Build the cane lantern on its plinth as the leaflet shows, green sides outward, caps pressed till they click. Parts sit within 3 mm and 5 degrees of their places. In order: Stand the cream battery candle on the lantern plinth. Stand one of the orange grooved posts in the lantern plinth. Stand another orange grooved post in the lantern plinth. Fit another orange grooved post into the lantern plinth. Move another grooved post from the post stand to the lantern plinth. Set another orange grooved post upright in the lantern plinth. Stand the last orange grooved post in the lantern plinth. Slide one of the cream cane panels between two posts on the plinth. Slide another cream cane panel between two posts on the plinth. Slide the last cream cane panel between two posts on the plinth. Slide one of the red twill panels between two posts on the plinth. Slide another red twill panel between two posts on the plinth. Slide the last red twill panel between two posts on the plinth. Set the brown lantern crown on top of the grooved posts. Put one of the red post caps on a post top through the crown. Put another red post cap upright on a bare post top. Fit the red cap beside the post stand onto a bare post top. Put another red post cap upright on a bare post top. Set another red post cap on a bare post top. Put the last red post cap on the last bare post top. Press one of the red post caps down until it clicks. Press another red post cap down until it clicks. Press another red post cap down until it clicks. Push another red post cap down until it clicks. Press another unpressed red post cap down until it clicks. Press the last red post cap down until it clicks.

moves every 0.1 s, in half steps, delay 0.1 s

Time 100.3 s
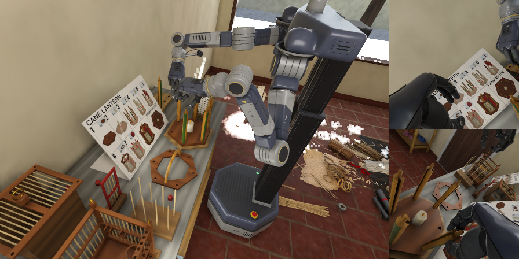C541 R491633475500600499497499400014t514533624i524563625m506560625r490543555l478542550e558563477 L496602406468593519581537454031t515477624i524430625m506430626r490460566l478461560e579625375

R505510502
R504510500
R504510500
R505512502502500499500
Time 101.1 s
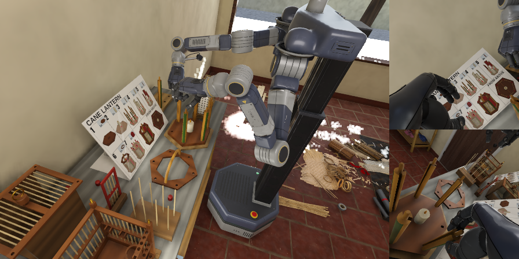C541 R491638475501600500497500400014t514533624i524563625m506560625r490543555l478542550e558566478 L496602405468593519581537454031t515477624i524430625m506430626r490460566l478461560e579625375

R503500501t500505499i500497499m500497499
R503502501t500501500i500499500m500499500
R505502502t500499500i500501500m500501500
Rt500498500i500503500m500503500
R505502502t500497500i500504500m500504500
Rt500493500i500507500m500507500r500499502l500499501
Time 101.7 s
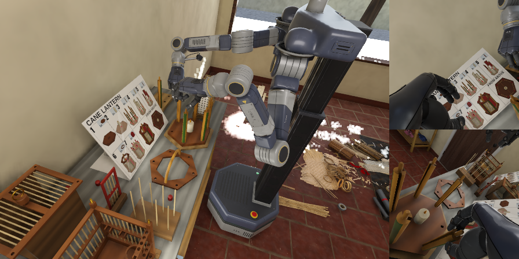C541 R491638475501600500497500400018t514531624i524565625m506563625r490543555l478542550e558566478 L496602405468593519581537454031t515477624i524430625m506430626r490460566l478461560e579625375

Rt501494500i500504500m500506500r500499504l500499503
Rr500498507l501498506
Rl501499504
R506488504
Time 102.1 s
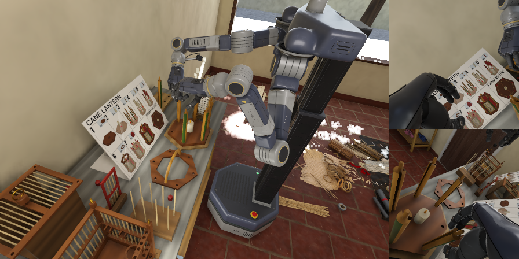C541 R491638475501600500497500400030t515525624i524570625m506569625r490541560l478541554e558566478 L496602405468593519581537454031t515477624i524430625m506430626r490460566l478461560e579625375

R507470506r500500502l500500502e492486512
R511462521r500500502e494482511
R520468546r500500502e491488515
R526480572r500500502l500500502e487496521
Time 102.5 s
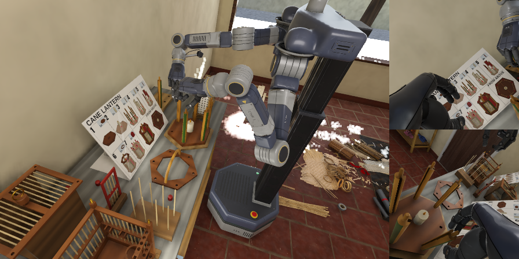C541 R492632478500600500497500400030t515524624i524570625m506569625r490540564l478540557e558562478 L496602405468593520581537454031t515477624i524430625m506430626r490460566l478461560e579625375

R530492591e482500529
R531500593e478502535
R527502584m500494499l501499501
R523500560m500499500
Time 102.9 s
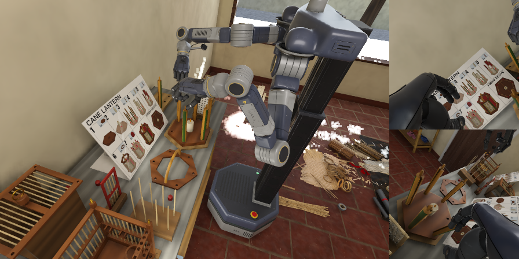C541 R497630494500600500497500400031t515524624i524570625m506571625r490540566l478540559e556561481 L496602405468593520581537454031t515477624i524430625m506430626r490460566l478461560e579625375

R517500540
R512500523
hold
hold
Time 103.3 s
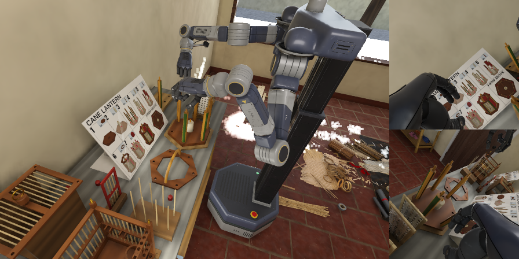C541 R500630504500600500497500400030t515524624i524570625m506569625r490540566l479539560e554561484 L496602405468593519581537454031t515477624i524430625m506430626r490460566l478461560e579625375

hold
hold
hold
hold
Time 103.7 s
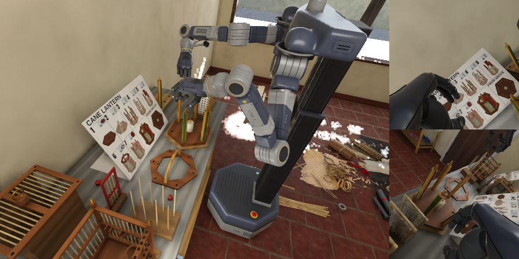C541 R500630504501600500497500400030t515524624i524570625m506569625r490540566l479539560e554561484 L496602405468593519581537454031t515477624i524430625m506430626r490460566l478461560e579625375

R504500505
R506496519498506501500
R508490544498518501500
R513482571496528502500
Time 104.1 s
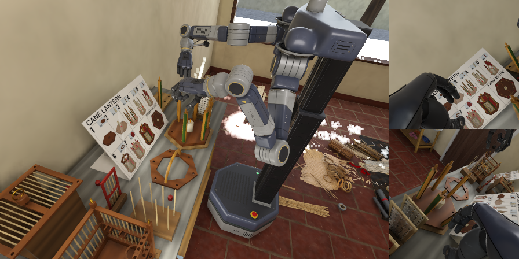C541 R500630505500600500495500400030t515524624i524570625m506569625r490540566l479539560e554561485 L496602405468593519581537454031t515477624i524430625m506430626r490460566l478461560e579625375

R518476594493538503500
R529470614493548503500e480484550
R543464627492556506500e480478556
R558460636491562508500e482480560
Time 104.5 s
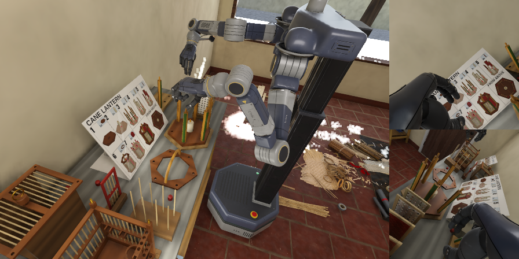C541 R504623528497600495463494407030t515524624i524570625m506569625r490540566l479539560e549557496 L496602406468593519581537454031t515477624i524430625m506430626r490460566l478461560e579625375

R571458637489568509500e485482561
R584456632489570511500e489478566
R594458623490570513500e493474560
R602460607491568515500
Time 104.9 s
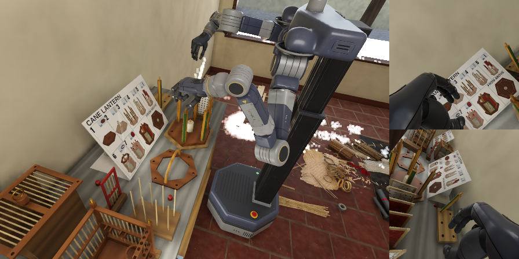C541 R517615554487599491427484434030t515524624i524570625m506569625r490540566l479539560e547553507 L496602406468593519581537454031t515477624i524430625m506430626r490460566l478461560e579625375

R604462591493566514500
R600466573493562514500
R591472557495554513500
R579478543497546512500
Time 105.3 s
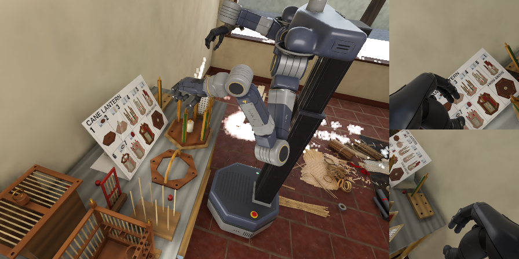C541 R540605575470595497406470484030t515524624i524570625m506569625r490540566l479539560e547547525 L496602405468593519581537454031t515477624i524430625m506430626r490460566l478461560e579625375

R565484529498536510500
R547488519499526507500
R529494512499514503500
R514500507500506500500
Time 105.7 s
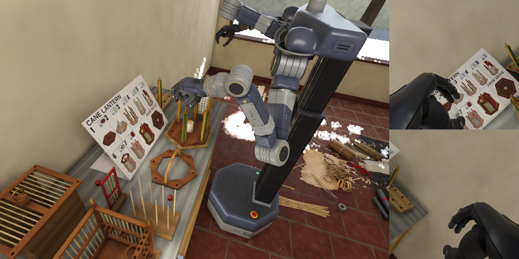C541 R551602581464593503407464507030t515524624i524570625m506569625r490540566l479539560e548545531 L496602405468593519581537454031t515477624i524430625m506430626r490460566l478461560e579625375

R505502502
hold
hold
hold
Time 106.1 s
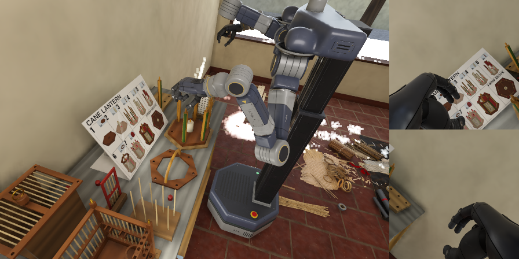C541 R552601581464593504407464509030t515524624i524570625m506569625r490540566l479539560e548545531 L496602405468593519581537454031t515477624i524430625m506430626r490460566l478461560e579625375

hold
hold
R503504503
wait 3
L497502523500496500500i500499500
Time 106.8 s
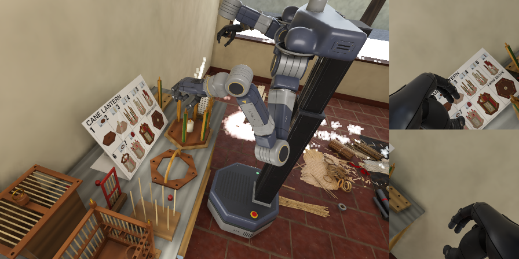C541 R552602582464593504407464509030t515524624i524570625m506569625r490540566l479539560e548545531 L496602405468593519581537454031t515477624i524430625m506430626r490460566l478461560e579625375

L489508550499492498500
L478512577497488497500
L471514595496484495500
L468516609496478491500
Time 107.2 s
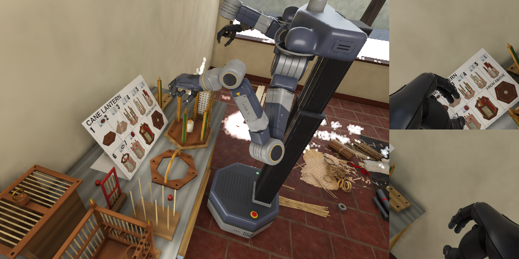C541 R552601582464593504407464509030t515524624i524570625m506569625r490540566l479539560e548545531 L491604420469594515586534461032t515477624i524430625m506430626r490460566l478461560e571625378

L467518616495472489500
R505502502 L464518620495464489500
L463518618496458486500e368452558
L463518618497456484500e372446583
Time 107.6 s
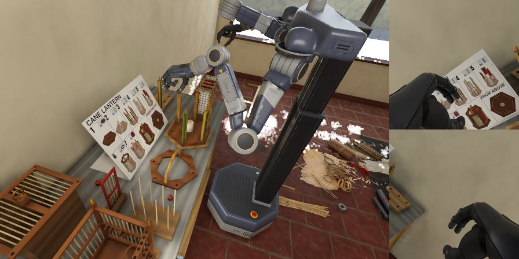C541 R552601582464593504407464509030t515524624i524570625m506569625r490540566l479539560e548545531 L484608442475597507595525480032t515477624i524429625m506430626r490460566l478461560e553620382

L462516620497452484500e388446609
L463516622500452485500e410448625
L464516620502454484500
L465518617503460486500
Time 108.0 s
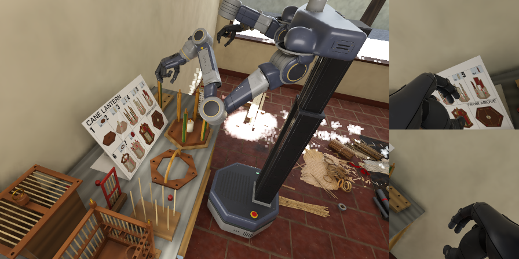C541 R552602582464593504407464509030t515524624i524570625m506569625r490540566l479539560e548545531 L474613470489599499598511519032t515477624i524429625m506430626r490460566l478461560e524606413

L465518617503466488500
L466518614504470490500
L466518610504476494500
L473520594503484497500
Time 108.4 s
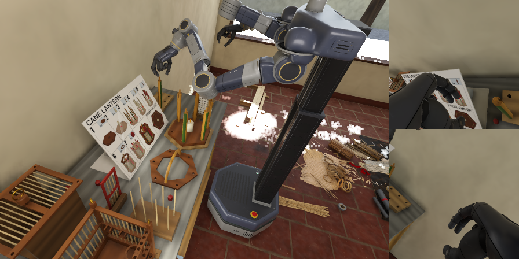C541 R552602582464593504407464509030t515524624i524570625m506569625r490540566l479539560e548545531 L466617495498600499591502541032t515477624i524429625m506430626r490460566l478461560e521595440

L477520575503490497500
L486524545504494498500
L497526519
L502518504
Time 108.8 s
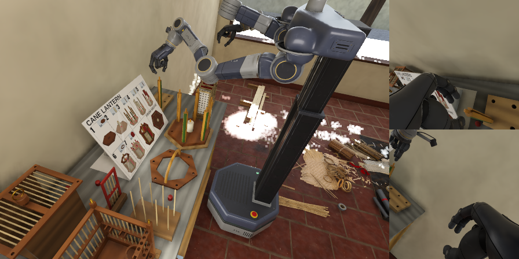C541 R552602582464593504407464509030t515524624i524570625m506569625r490540566l479539560e548545531 L462622506500600500588500547032t515477624i524429625m506430626r490460566l478461560e524590452

hold
hold
hold
L503524503e498500496
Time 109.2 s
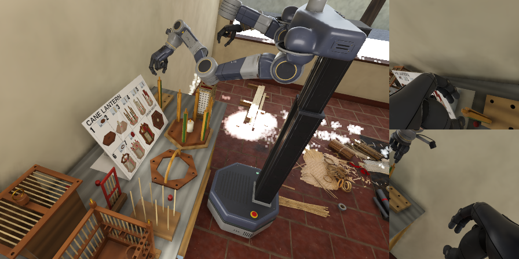C541 R552602582464593504407464509030t515524624i524570625m506569625r490540566l479539560e548545531 L462622506500600501589500546032t515477624i524429625m506430626r490460566l478461560e524591451

L503546501t500496500i500504500m500505499
L502556499t500495500m500506499
L504554500i500504500m500506500
L507544501t500496500i500504500m500505500
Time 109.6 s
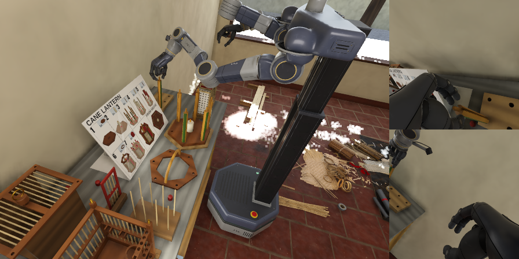C541 R552602582464593504407464509030t515524624i524570625m506569625r490540566l479539560e548545531 L462633506500600501589500546023t515472624i524433625m506435625r490460566l478461560e525595450

L504530500t500496500i500504500m500505500
L504514500t500496500i500505500m500505500
L504504500t500501500i500505500m501500500
Li500503500m500499500
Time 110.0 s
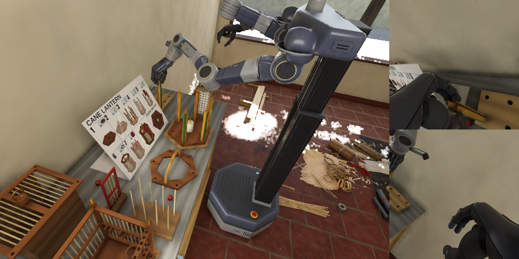C541 R552602582464593504407464509030t515524624i524570625m506569625r490540566l479539560e548545531 L462637506500600501589500546016t515470625i524438626m506440626r490460566l478461560e526597450

Lt501495499i499500500m500502499l500499499
Lt501489497i499501499m499505498r500500498l501499498
Lt501492498i500500499m500503499r500500497l501500497
Li500503499m500503499r500500497l501500497
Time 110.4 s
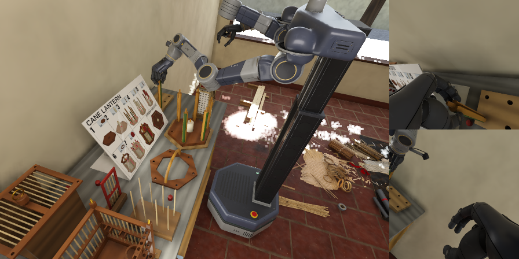C541 R552602582464593504407464509030t515524624i524570625m506569625r490540566l479539560e548545531 L462637506500600501589500546014t515468624i523438625m506440625r490460565l479461558e526597450

Lt500494499i499504499r500500497
L504496500i499505499m500504499r500500497l500500498
L504482500t500493499r500500497l500500498
L504464500t500492498r500500497l500499498
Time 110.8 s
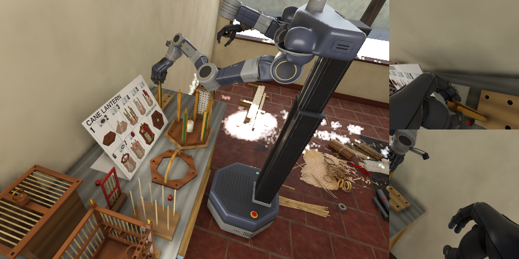C541 R552602582464593504407464509030t515524624i524570625m506569625r490540566l479539560e548545531 L462636506500600501589500546014t515469624i524438625m506440625r490460560l479461555e525596450

L504450500r500499497l501499498
L504438500m500504498l500499498
L504416500t501491498l500499498
L504392500r500499499
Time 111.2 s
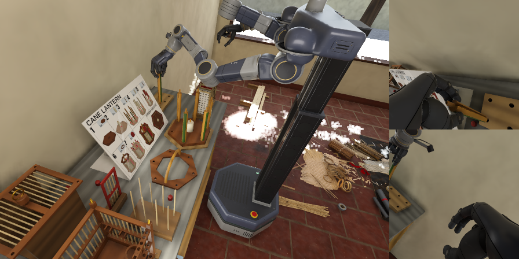C541 R552602582464593504407464509030t515524624i524570625m506569625r490540566l479539560e548545531 L462625506500600501589500546014t515468624i524438625m507440625r490459558l479459552e524593451

L504378500t501491497l500499499e485426515
L504372500m499505498r499499499e487414516
L506370499i499505498r499499499
L510372498
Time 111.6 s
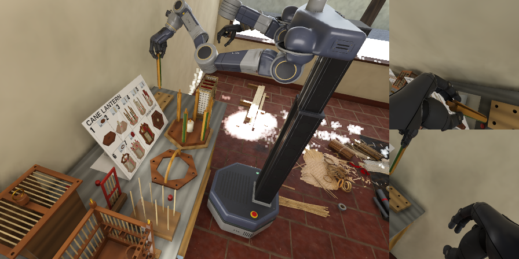C541 R552602582464593504407464509030t515524624i524570625m506569625r490540566l479539560e548545531 L462594506500600501589500546014t515468624i524438625m506441625r490458557l478458551e521574455

L520376496r500498499
L529384492
L535420490
L539460490e491470480
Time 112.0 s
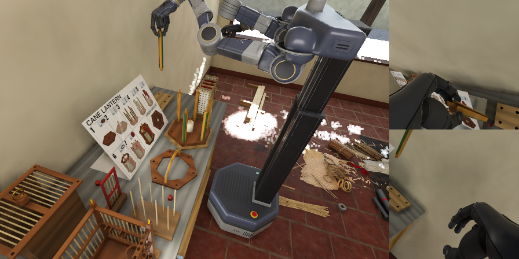C541 R552602582464593504407464509030t515524624i524570625m506569625r490540566l479539560e548545531 L467570504500600501589500546014t515468624i523438625m506441625r490457556l478458551e522560457

L538476493t501490497e484452452
L537482491e486432441
L538494488e490442441
L534502488e493464462
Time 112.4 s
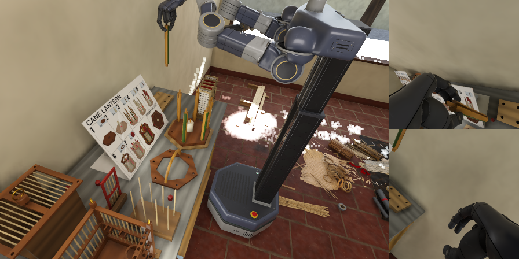C541 R552602582464593504407464509030t515524624i524570625m506569625r490540566l479539560e548545531 L474567502499600500589501546013t515468624i524438625m506441625r490457556l478458551e520548447

Le496484480
L506502499
hold
hold
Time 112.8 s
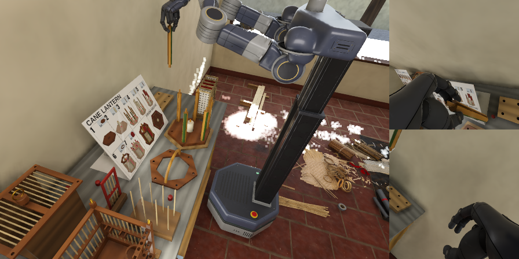C541 R552602582464593504407464509030t515524624i524570625m506569625r490540566l479539560e548545531 L476567501500600501589500546013t515468624i524438625m506441625r490457556l478458551e519546444

hold
hold
L506500499
hold
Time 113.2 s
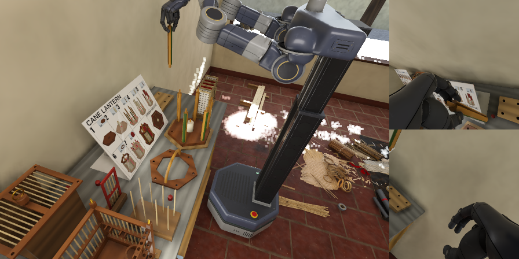C541 R552602582464593504407464509030t515524624i524570625m506569625r490540566l479539560e548545531 L476567501500600501589500546013t515468624i524438625m506441625r490457556l478458551e519546444

L505502502
Lt500490498
hold
hold
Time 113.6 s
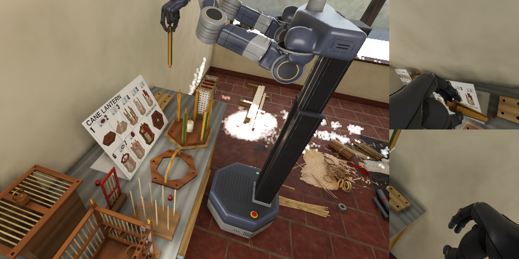C541 R552602582464593504407464509030t515524624i524570625m506569625r490540566l479539560e548545531 L477567501500600501589500546013t515468624i524438625m506441625r490457556l478458551e519546444

B500505500
B500515499
B500527499
B501538499
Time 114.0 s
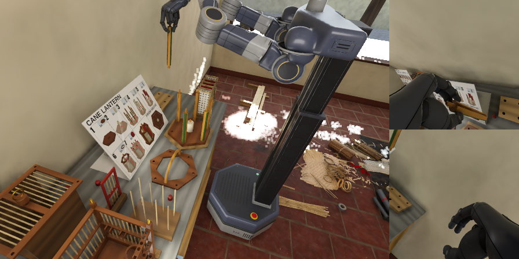C541 R552602578464593504407463510030t515524624i524570625m506569625r490540566l479539560e547545525 L476567498500600500589500546013t515468624i524438625m506441625r490457556l478458551e517546438

B502548500
B502556499
B502561498
B502563498
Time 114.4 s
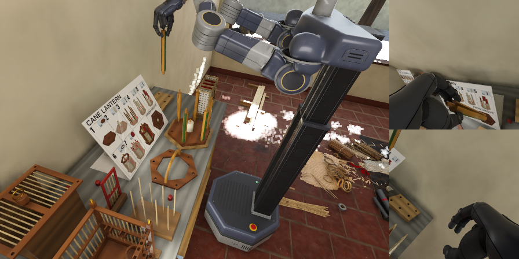C541 R544602554464593504407464510030t515524624i524570625m506569625r490540566l479539560e539545501 L468567475500600500589500546013t515468624i524438625m506441625r490457556l478458551e510546416

B502562498
B502559498
B501555498
B500548498
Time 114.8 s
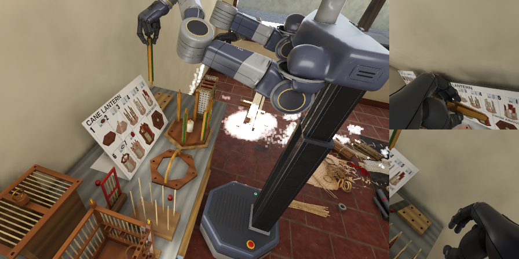C541 R537602532464593505407464510030t515524624i524570625m506569625r490540566l479539560e532545483 L460568453500600501589500545013t515468624i524438625m506441625r490457556l478458551e503546398

B500538499
B501527500
B500515500
hold
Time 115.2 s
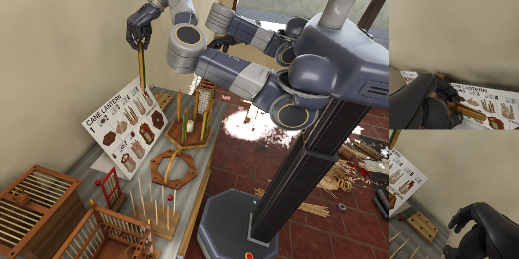C541 R532601517464593505407464510030t515524624i524570625m506569625r490540566l479539560e527545466 L455568438500600501589500545013t515468624i524438625m506441625r490457556l478458551e497546381

hold
hold
hold
hold
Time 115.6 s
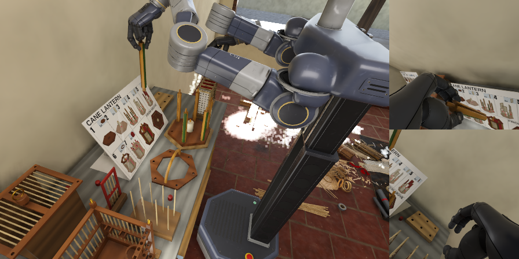C541 R533602519464593504407464511030t515524624i524570625m506569625r490540566l479539560e527545465 L456567440500600500589500545013t515468624i524438625m506441625r490457556l478458551e497546381

hold
hold
hold
hold
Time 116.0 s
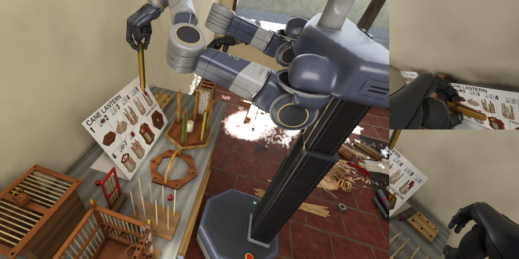C541 R532602518464593505407464510030t515524624i524570625m506569625r490540566l479539560e527545465 L455568439500600501589500545013t515468624i524438625m506441625r490457556l478458551e497546380

L499506477
L491514447e482510451
L482522421e479506420
L476528404501500502500e485492398
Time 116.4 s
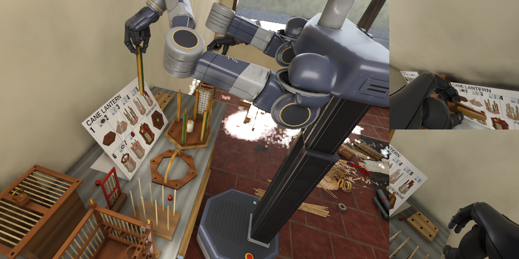C541 R533602519464593504407464511030t515524624i524570625m506569625r490540566l479539560e527545465 L453571430500600500589500545013t515468624i524438625m506441625r490457556l478458551e494548370

L474534392e492494384
L476536386e499504385
L476536386500498500500e509504388
L474536387501498502500t499490497e517506393
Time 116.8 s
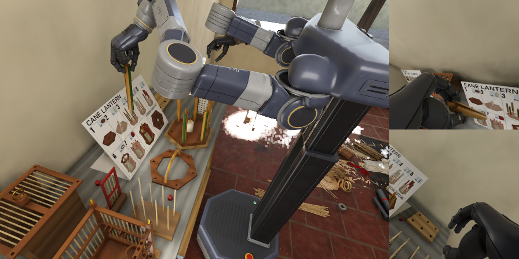C541 R532602518464593505407464510030t515524624i524570625m506569625r490540566l479539560e527545465 L448578409498600501589501545013t515468624i524438625m506441625r490457556l478458551e493547350

L474536387e522516399
L475536385e527528404
L475536385501498502500e532532411
L474536387502498504500e537534417
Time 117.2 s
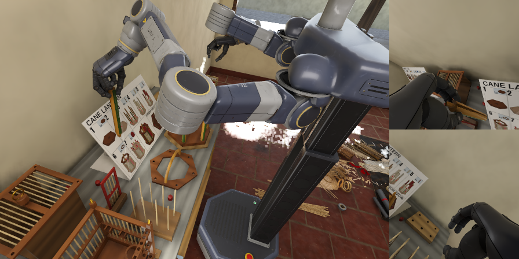C541 R532602518464593505407464510030t515524624i524570625m506569625r490540566l479539560e527545465 L442586384498600501589502546013t513468624i523438625m506440625r490457556l478458551e498550327

L474536387e541530424
L474536387502498504500e543536432
L474536387t502490497m500506498e545544437
L474536387500500504500
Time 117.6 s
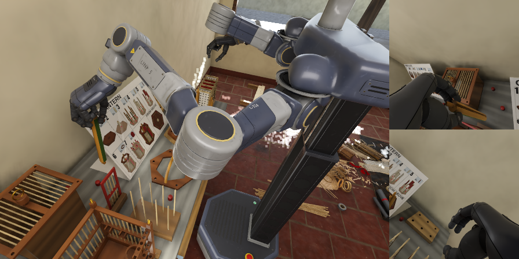C541 R532602518464593505407464510030t515524624i524570625m506569625r490540566l479539560e527545465 L435595359496600503588503547013t513468624i523438625m506440625r490457556l478458551e507558310

L474536387
L476536386499498503500e543528458
L476536388501498502500e539528468
L475534389502498504500e533528475
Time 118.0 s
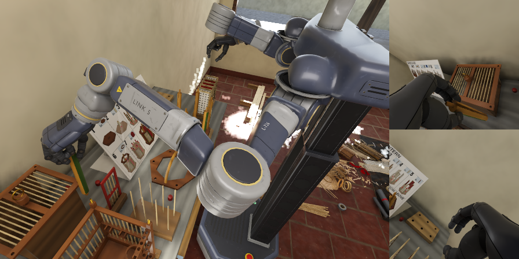C541 R532602518464593505407464510030t515524624i524570625m506569625r490540566l479539560e527545465 L428604331494600503588504547013t514468624i523438625m506441625r490457556l478458551e520568297

L475536389e527528482
L475536389e522524486
L475534389499500503500e512520493
L477536395e508524499
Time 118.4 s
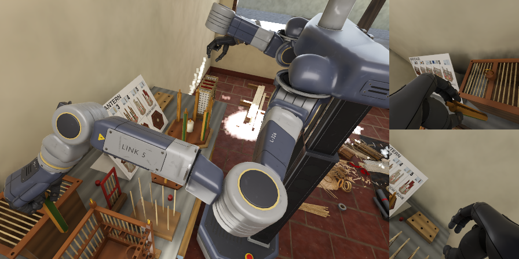C541 R532602518464593505407464510030t515524624i524570625m506569625r490540566l479539560e527545465 L422613306493600503588505547013t514468624i523438625m506441625r490457556l478458551e525573294

L481538419e502522504
L487546449e494522507
L491540478499500503500
L496530495
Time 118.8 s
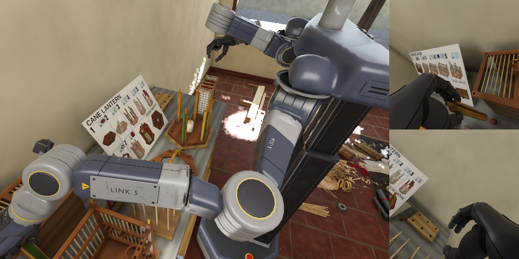C541 R532602518464593505407464510030t515524624i524570625m506569625r490540566l479539560e527545465 L419622292492600503588505547013t514468624i523438625m506441625r490457556l478458551e525578294

L501514502
hold
hold
hold
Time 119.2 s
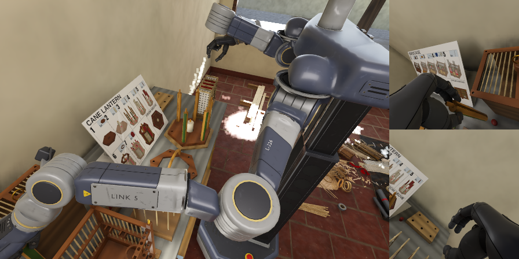C541 R532602518464593505407464510030t515524624i524570625m506569625r490540566l479539560e527545465 L418624292492600503588506548013t514468624i523438625m506441625r490457556l478458551e525579295

hold
L502496504
L502494504
hold
L503496501
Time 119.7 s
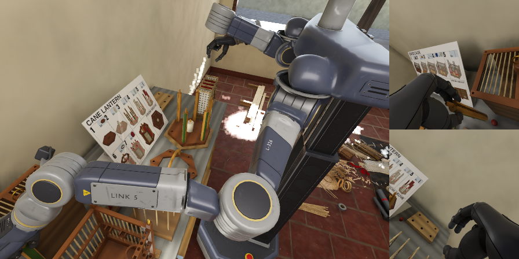C541 R532602518464593505407464510030t515524624i524570625m506569625r490540566l479539560e527545465 L418624293492600503588506548013t514468624i523438625m506441625r490457556l478458551e525579295

hold
hold
L501514497500496500500
L502532495499492498500
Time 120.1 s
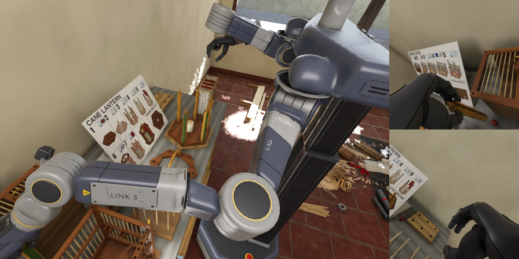C541 R532602518464593505407464510030t515524624i524570625m506569625r490540566l479539560e527545465 L418624292492600503588506548013t514468624i523438625m506441625r490457556l478458551e525579295

L500540496
L498538501500498500500
L501538502
L502532504e494510507
